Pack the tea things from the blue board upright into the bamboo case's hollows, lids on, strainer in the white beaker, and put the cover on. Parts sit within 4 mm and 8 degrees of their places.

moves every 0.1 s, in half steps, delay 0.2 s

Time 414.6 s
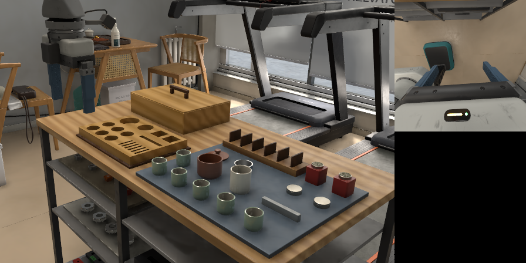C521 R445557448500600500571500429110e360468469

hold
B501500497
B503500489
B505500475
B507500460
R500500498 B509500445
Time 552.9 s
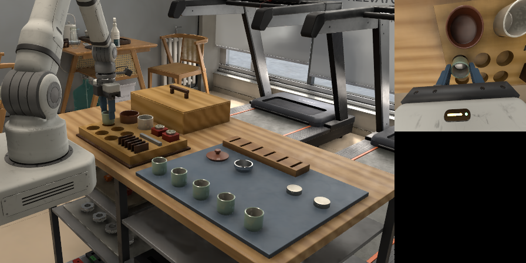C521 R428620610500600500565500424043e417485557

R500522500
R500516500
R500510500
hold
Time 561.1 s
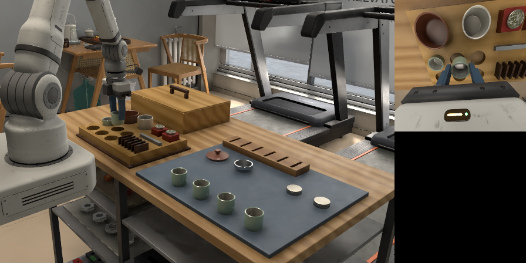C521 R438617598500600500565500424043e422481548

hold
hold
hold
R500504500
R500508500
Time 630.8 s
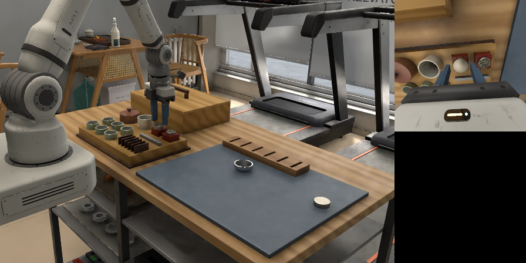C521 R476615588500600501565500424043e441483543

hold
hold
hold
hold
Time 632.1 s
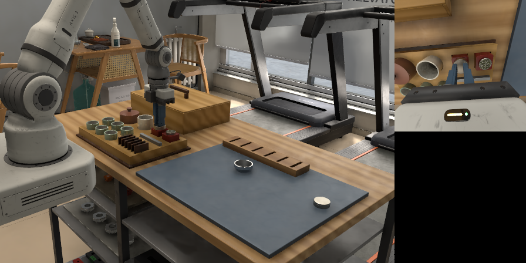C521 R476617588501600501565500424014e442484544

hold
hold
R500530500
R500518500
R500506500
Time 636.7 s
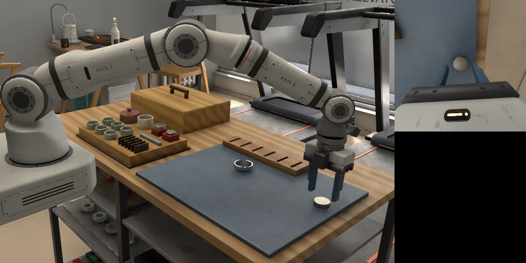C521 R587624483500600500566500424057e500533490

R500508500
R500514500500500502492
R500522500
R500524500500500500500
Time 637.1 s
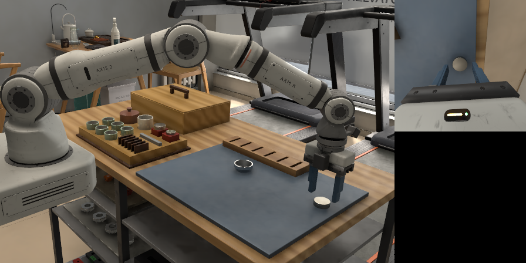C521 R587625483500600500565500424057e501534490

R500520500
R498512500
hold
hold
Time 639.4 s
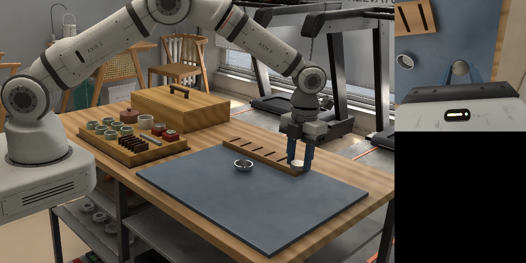C521 R569610500500600500565500424040e487507499

R420498573
R420500573
R422500573
R422498573
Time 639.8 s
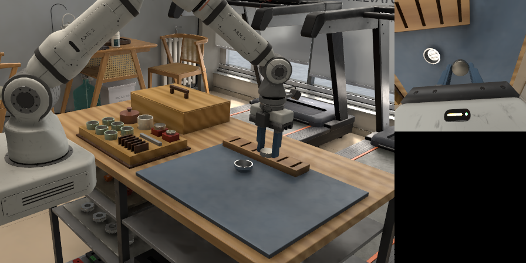C521 R551609516500600500565500424040e477495507

R420498573
R420498573
R420500573
R420500573
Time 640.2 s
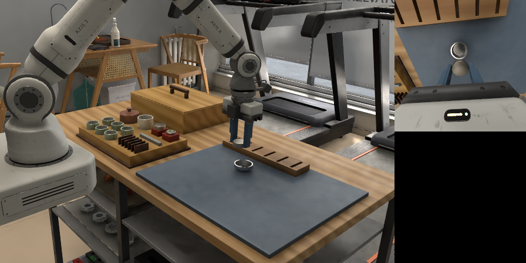C521 R534609532500600500565500424040e467488514

R420500573
R422498573
R422500573
R420500573
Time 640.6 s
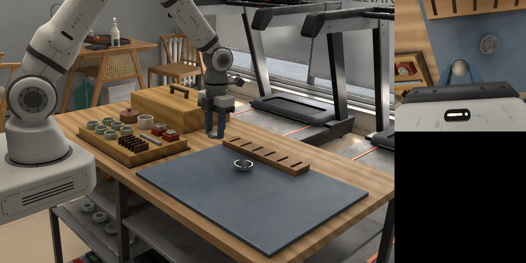C521 R517609548500600500565500424040e458483522

R420502575
R420504573
R423508571
R428512566
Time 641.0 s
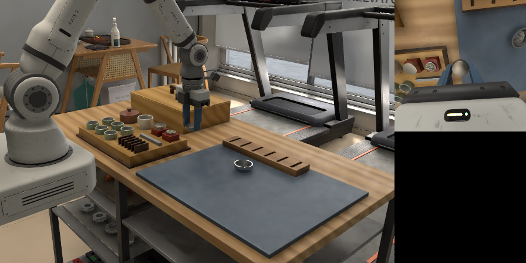C521 R499610564500600500565500424040e449481529

R444520551
R464524535
R483520517
R495512505
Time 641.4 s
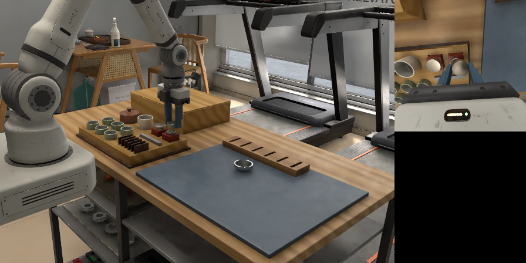C521 R487614576500600500565500424040e446482536

R500506500
R502504500
hold
hold
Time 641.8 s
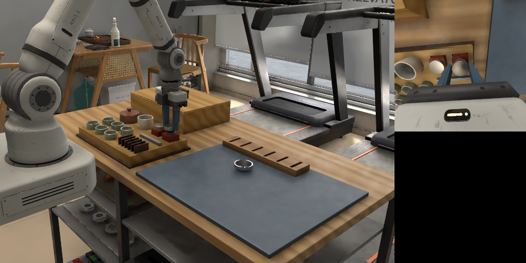C521 R486616576500600501565501424040e446483537

hold
R500500500500500498500
R500502500
R498504500
R498506498
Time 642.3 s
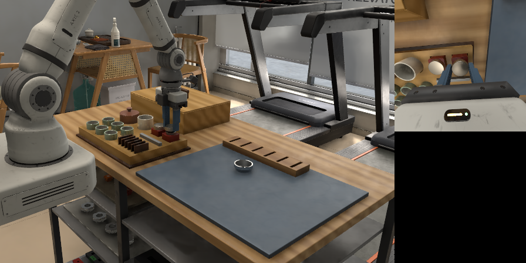C521 R486616576500600500565500424040e446483537

R500508498
R500508500
R500508500
R500506500
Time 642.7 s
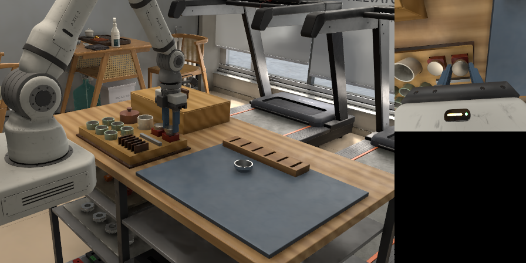C521 R486618576500600500565500424040e447484538

R500506500
R500506500
hold
hold
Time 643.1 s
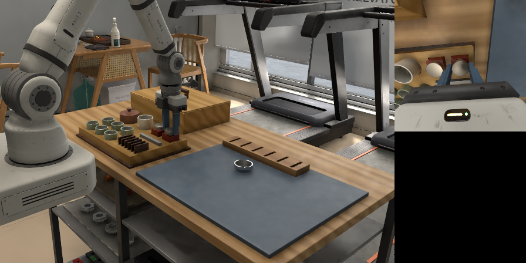C521 R486619576500600500565500424040e448484539

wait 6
R500500500500500500510
R500500500500500498508
hold
hold
R500492500
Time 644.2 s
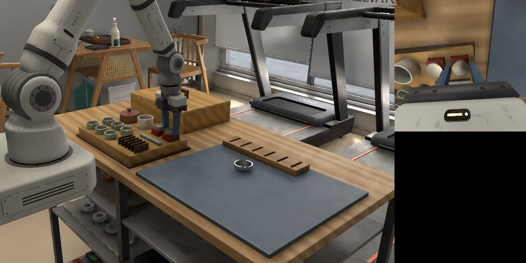C521 R486619576501600500565499424048e448484539

R500478498
R500474498
R500484500
hold
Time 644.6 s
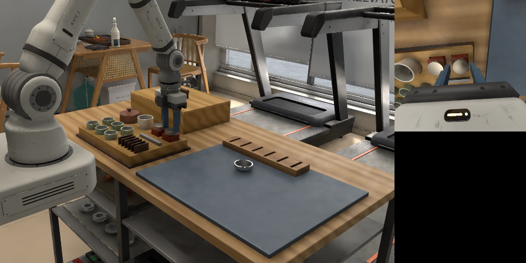C521 R486615576501600500565499424048e446483537

R500498500
R500498498500500502466
hold
R500500500500500500500
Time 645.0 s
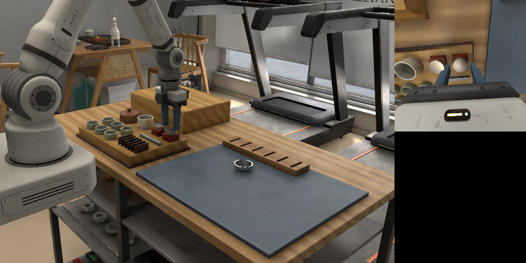C521 R486615576501600500565500424048e445482537

hold
R500500500
hold
hold
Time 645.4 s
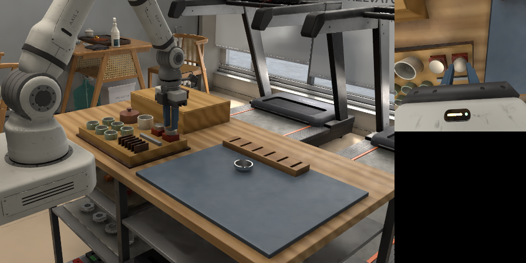C521 R486615576501600500565500424020e446482537

hold
R500500500
R500506500
R500512500
R500516500
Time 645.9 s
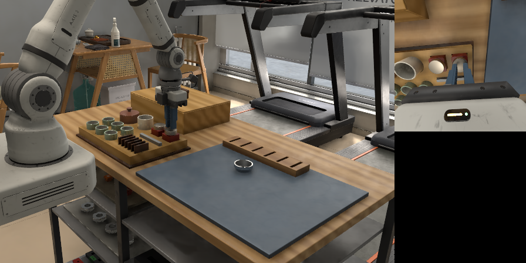C521 R486616576501600500565500424014e446483537

R500516500
R498522500
R498530500
R500534500
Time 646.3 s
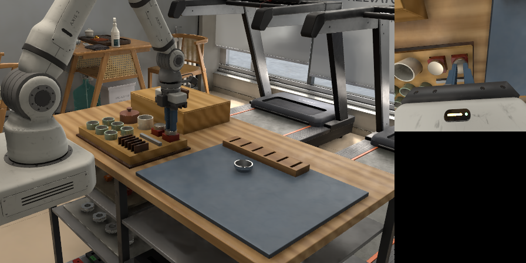C521 R486617576501600501565500424014e447483538

R500538500
R500540500
R500538500
R500530500
R500518500
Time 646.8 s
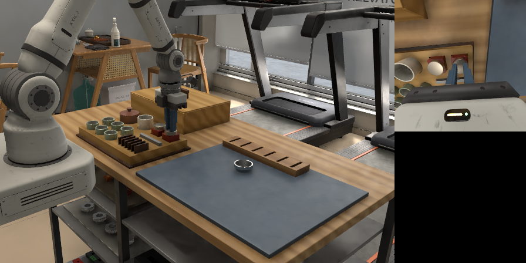C521 R486617576501600501565500424014e447484538

R500508500
R500496500500500500534
R500488500
R500482500
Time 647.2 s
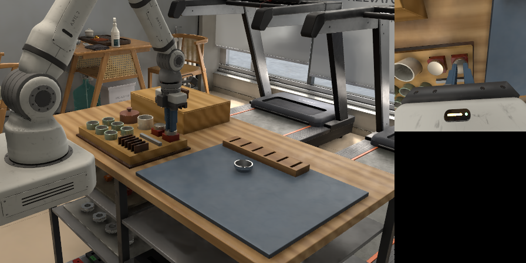C521 R486617576500600500565500424014e446483538

R500486500
hold
hold
hold
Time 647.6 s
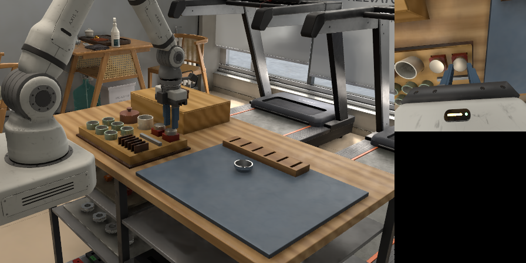C521 R486614576501600500565500424045e445482536

hold
hold
R514500487500500500524
R532498474
R553498458
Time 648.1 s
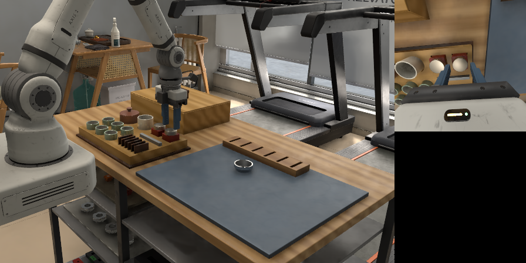C521 R487614575501600500566500424048e446482536

R568498447
R577498440
R578498437
R581500439
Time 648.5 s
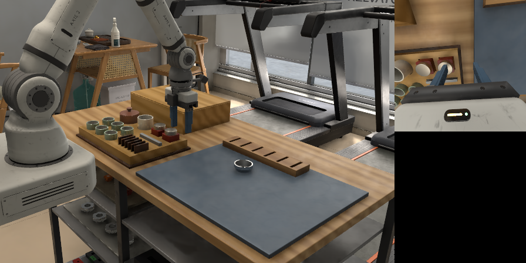C521 R499614566500600501565500424071e452483531

R581500439
R580502437
R578502437
R578506437
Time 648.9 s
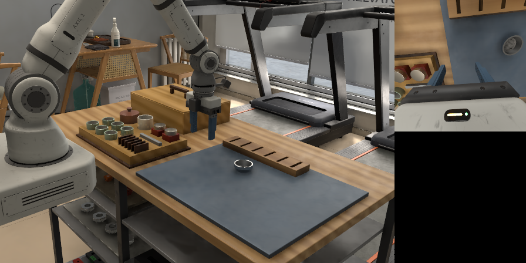C521 R516613553500600501565500424072e461487524

R579510439
R575518442500500500500
R568526447
R548534461
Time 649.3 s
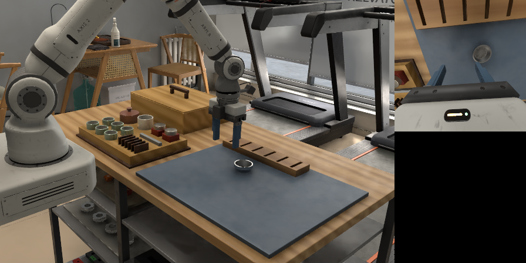C521 R535616538500600501566501424072e472493518

R526534477
R511522492
R504508499
R500502500
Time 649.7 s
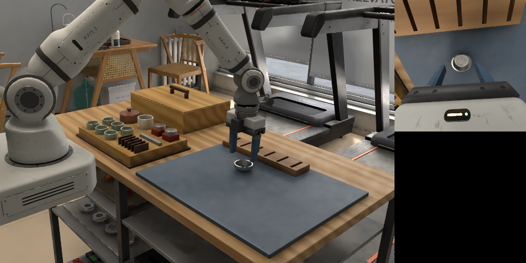C521 R543622532500600501566501424072e478499516

hold
R498500500
hold
hold
hold
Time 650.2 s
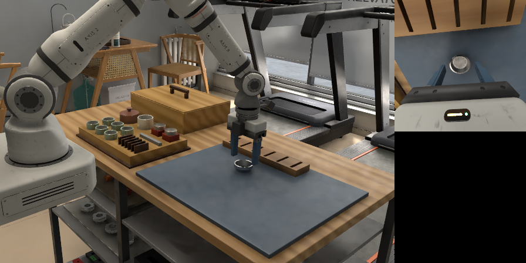C521 R542623532500600501565500424072e478499516

R500506500
R500512500498500502492
R500520500
R500522500500500500500
R498518500
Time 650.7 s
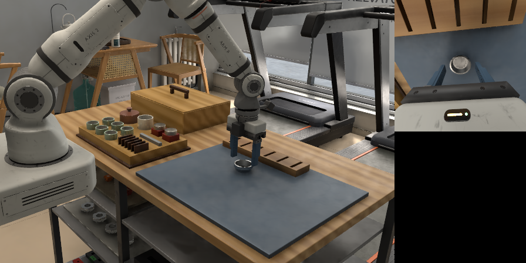C521 R543624532499600500565500424071e480500517

R500510500
R500504500
hold
hold
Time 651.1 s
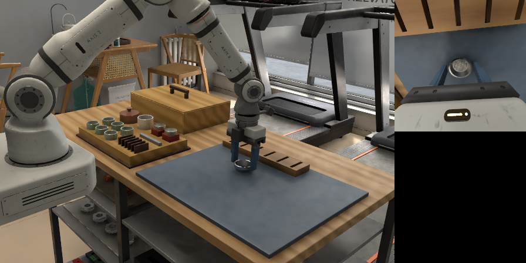C521 R542628532500600500565500424064e481502517

hold
R500500500500500500487
hold
hold
hold
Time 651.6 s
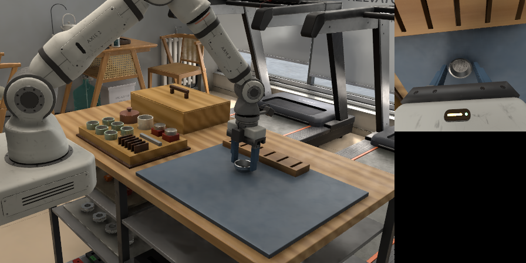C521 R542628532500600500565500424056e481502517

hold
R500500500500500500495
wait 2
R500480500
R496460503
R488438510
R475426521
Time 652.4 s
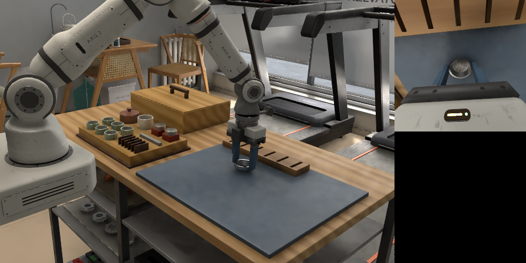C521 R543625532500600500565500424055e479499516

R458428536
R440442551
R432458563
R426472566
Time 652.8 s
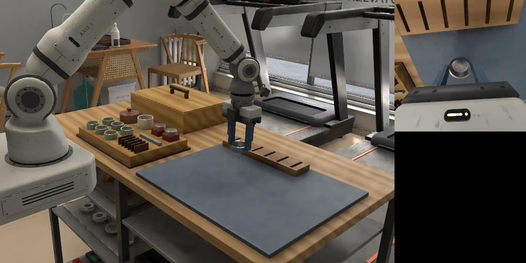C521 R534609540500600500565500424055e467489518

R423484569
R421492569
R423498569
R423500569
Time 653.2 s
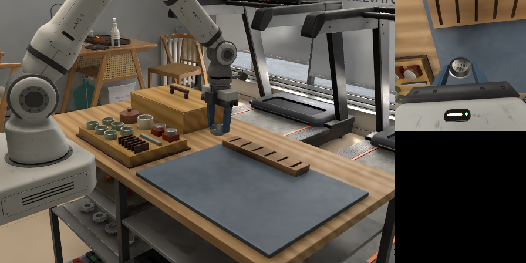C521 R519605553500600500565500424055e457483524

R423500569
R421500569
R421498569
R423498571
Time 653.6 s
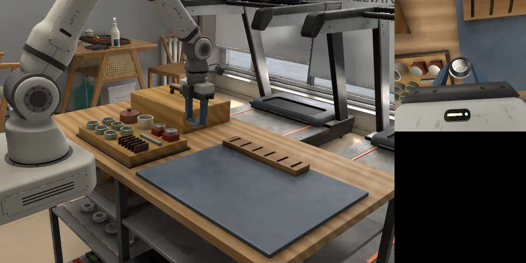C521 R500605570500600500565500424055e448481530

R423500569
R421502569
R421502569
R423504569
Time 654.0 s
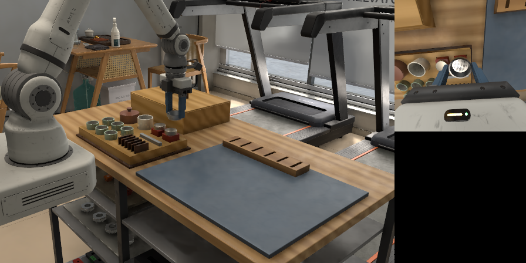C521 R485605583500600500565500424055e440480537

R427508568
R430514563
R445520546
R465522531
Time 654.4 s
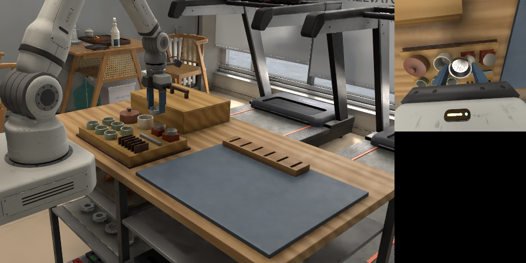C521 R467607599500600500565500424055e434482545

R484516515
R497506505
hold
hold
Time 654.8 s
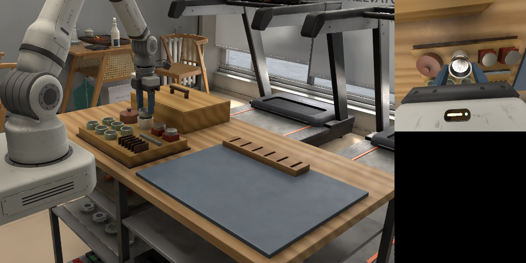C521 R462611604500600500565500424055e433484549

hold
R500504500
R500508498
R500514498
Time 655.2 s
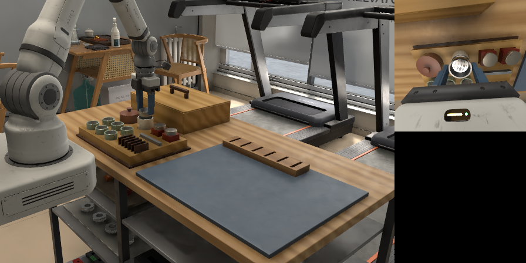C521 R462611604500600500565501424055e433484549

R500520500
R500518500
R500512500
hold
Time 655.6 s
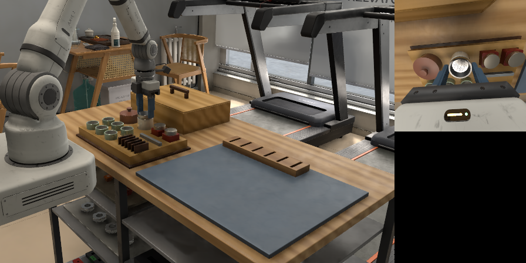C521 R462615603499600500565500424055e434485551

hold
hold
R500500500500500500510
R500500500500500500508
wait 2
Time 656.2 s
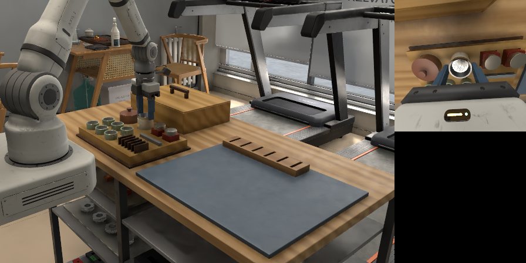C521 R462615603500600500565501424059e434486551

hold
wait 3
R500482500
R500462502500498500500
R504442509500492500500
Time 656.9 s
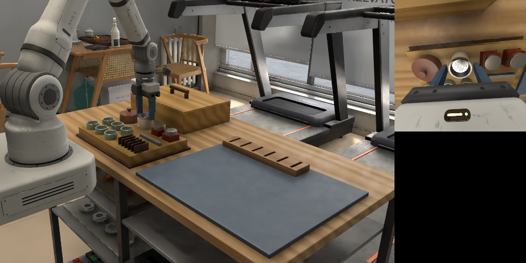C521 R462614603499600500565500424063e434485550

R510434521500484500500
R517442536500474500500
R520454545500466500500
R523468549500464500500
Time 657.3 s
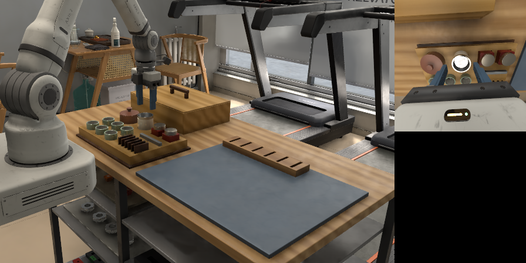C521 R464603607500600500572501430063e432482546

R523478549500464500477
R523484549500462500500
R521490549500462500500
R521492549502464500500
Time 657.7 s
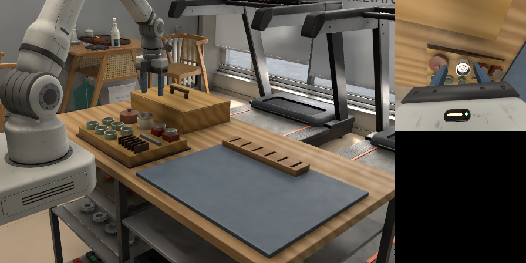C521 R469596617499600500588501452063e434485551

R523494547502464500500
R523496547500462498500
R523498549500462498500
R521500549500464500500
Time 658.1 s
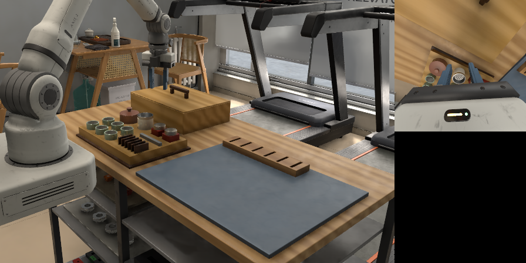C521 R474594627500600500598501479040e436491557

R523500547500464500500
R523500549500464500500
R523502549502464500500
R523502549502464500500
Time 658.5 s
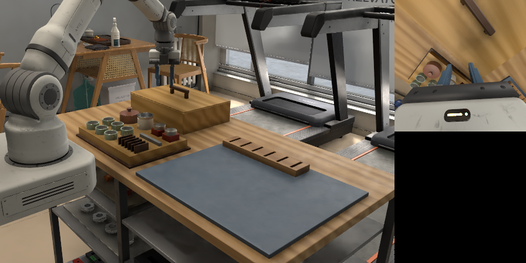C521 R478594638500600500600500507040e440499564

R523502547500462500500
R523504547500462500500
R523506549500464500500
R523506549500464500500
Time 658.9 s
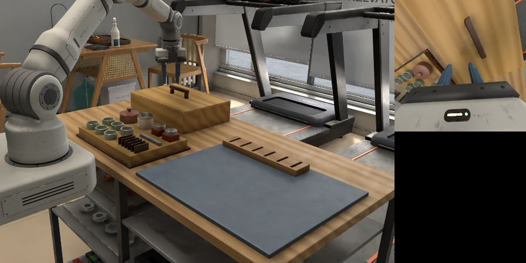C521 R484595650500600500593500538040e443509571

R521510547502464500500
R520516541502468500500
R516520532500474500500
R509516519500486500500
